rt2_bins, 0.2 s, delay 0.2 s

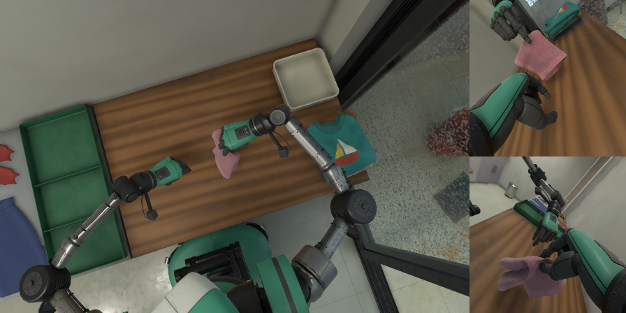R 485 -190 171, -3 38 -93, -3 93 38, 0, tips 16 34 125, 23 53 126, 6 45 63, -10 43 56, -22 42 51. L 470 -22 81, 4 -21 -98, -21 95 -21, 17, tips 15 -24 124, 15 -70 125, 6 -43 74, -10 -40 66, -21 -39 60. Base. Camera 301 -155 1164, 16 -5 -99, -32 -95 0

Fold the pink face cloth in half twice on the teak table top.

0 132 122 133 128 126 119 255 128 128 128 128 128 128 128 128 128 128 128 128 128 128 128 128 128 128 128 128 128 209 128 128 128 128 128 128 128 128 128 128 128 128 128 128 128 128 128 128
